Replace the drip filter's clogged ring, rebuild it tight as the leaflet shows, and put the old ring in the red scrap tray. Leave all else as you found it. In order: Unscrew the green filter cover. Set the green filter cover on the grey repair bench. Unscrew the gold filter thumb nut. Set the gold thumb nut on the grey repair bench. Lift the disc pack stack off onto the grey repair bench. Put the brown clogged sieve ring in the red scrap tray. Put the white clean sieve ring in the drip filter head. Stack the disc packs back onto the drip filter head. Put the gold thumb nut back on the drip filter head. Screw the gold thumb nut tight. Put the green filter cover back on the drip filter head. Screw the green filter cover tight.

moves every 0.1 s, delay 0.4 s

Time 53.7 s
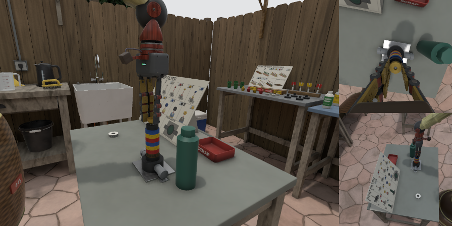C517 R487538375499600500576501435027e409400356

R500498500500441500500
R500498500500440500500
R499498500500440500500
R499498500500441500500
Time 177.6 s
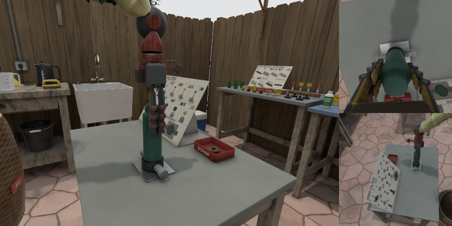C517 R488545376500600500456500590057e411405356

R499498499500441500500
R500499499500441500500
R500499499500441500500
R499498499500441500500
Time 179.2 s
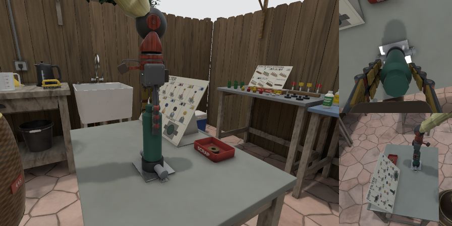C517 R487545376500600500543500410068e411405356

R499498499500441500500
R499499499500441500500
R499499499500441500500
R500498499500441500500
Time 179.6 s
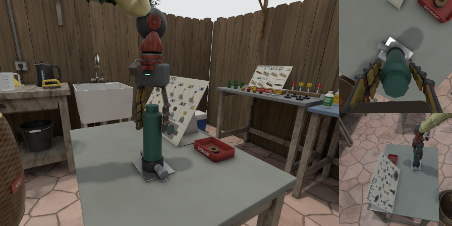C517 R487545376499600500596500471068e411405357

R499498499500441500500
R499498499500441500500
R499499499500441500500
R499498499500445500500
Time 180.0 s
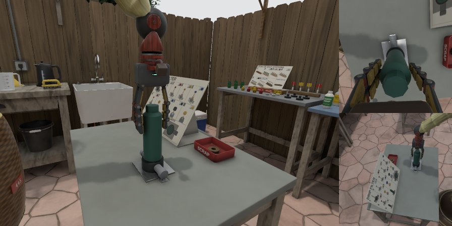C517 R487545376500600499585501552068e411405357

R499498499500464500500
R499498499500485500500
hold
hold
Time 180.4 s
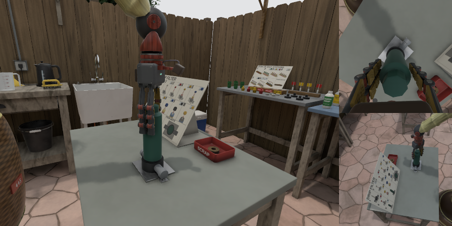C517 R487545376500600499519501598068e411405357

R499499499501501500460
R499499499501501500460
R499498499500500500460
R500498499500504500500
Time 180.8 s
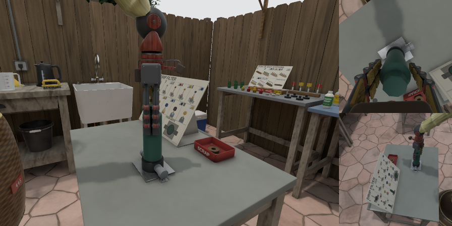C517 R487544376500600499497501600068e411405357

R500498499500523500460
R499499499500545500460
R499499499500557500490
R499499500500559500490
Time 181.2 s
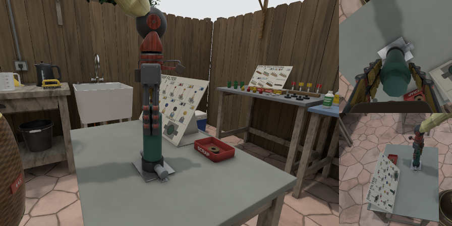C517 R487544376500600500497500600063e411405356

R499499500500559500490
R499500500500559500500
R499500500500559500500
R499500500500559500500
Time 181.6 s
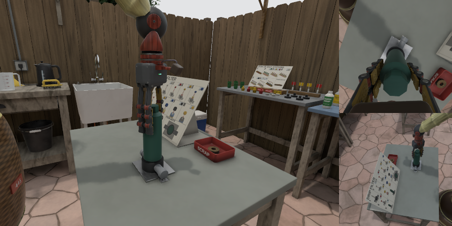C517 R487544375500600500556501583057e411405356

R499500500500559500500
R499500500500559500500
R499500500500560499500
R499500500500560499500
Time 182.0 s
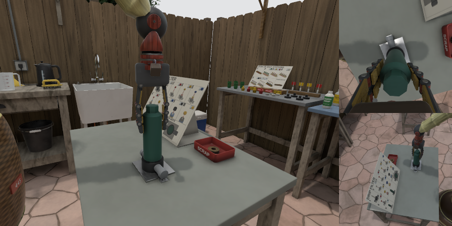C517 R487545375499600499599501515057e411405356

R500500500500559499500
R500500500500559499500
R500500500500559499500
R500500500500559499500
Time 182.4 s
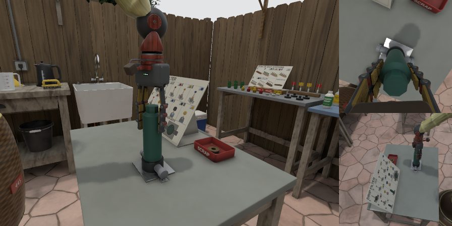C517 R487545375499600499577500436057e411405357

R500500500500559499500
R500500500500559499500
R500500499500559499500
R500500499500560500500
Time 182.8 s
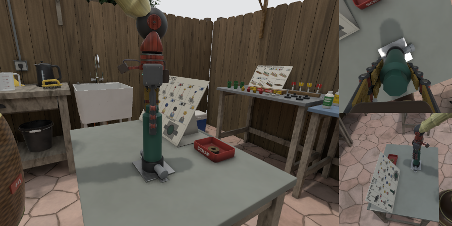C517 R487545376499600500505500400057e411405356

R500500499500560500500
R500500499500559500500
R500500499500559500500
R500500499500559500500
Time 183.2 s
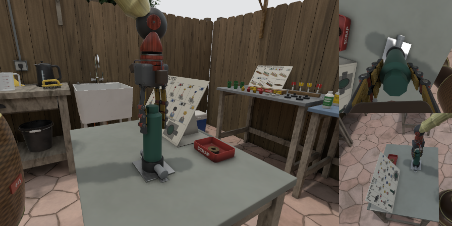C517 R487545376499600500422500437057e411405356

R499500499500559500500
R499501499500559500500
R499501499500559500500
R499501499500556500500
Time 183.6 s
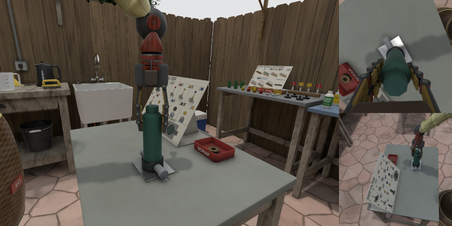C517 R487545376500600500400500506057e411405356

R499501499500536500500
R499500499500515500500
hold
hold
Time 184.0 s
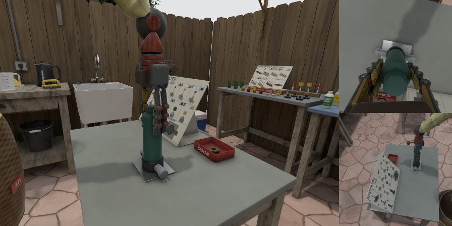C517 R487545376500600500444500583057e411405356

R499498499500500500500
hold
hold
hold
R499499499500500500511
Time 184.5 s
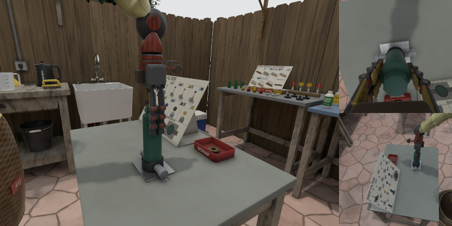C517 R487545376500600500456500590057e411405356

R499500499
R499500499500499500500
R499500499500495500500
R499500499500476500500
R499499499500456500500
R499498499500444500500
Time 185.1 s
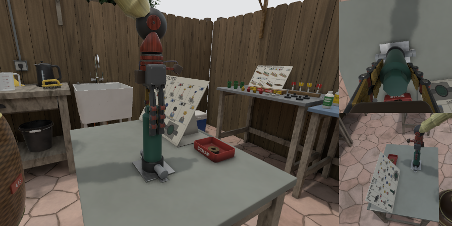C517 R487545376500600500456500590057e411405356

R499498499500441500500
R499498499500441500500
R499498499500441500500
R499498499500442500500
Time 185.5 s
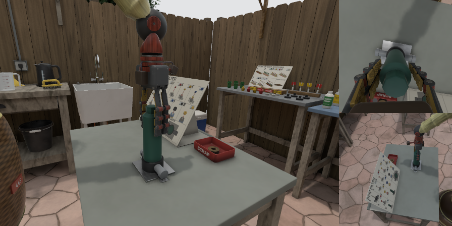C517 R487546376500600500424500565068e411405356

R500498499500442500500
R500498499500441500500
R499498499500441500500
R499499499500441500500
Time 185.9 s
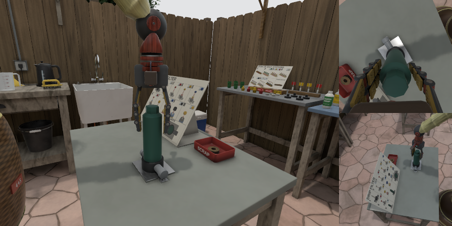C517 R487545376500600500401500487068e411405357

R499499499500442500500
R499499499500442500500
R499498499500445500500
R499498499500464500500
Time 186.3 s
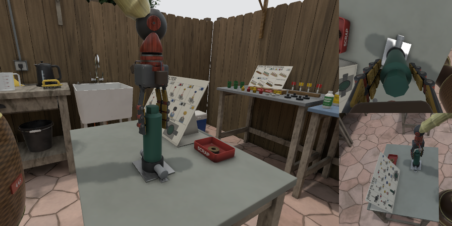C517 R487545376500600500443500418068e411405357

R500498499500485500500
hold
hold
hold
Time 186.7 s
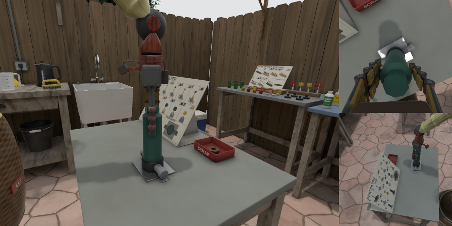C517 R487545376500600500517500401068e411405356

hold
hold
R499498498
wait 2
R499499499
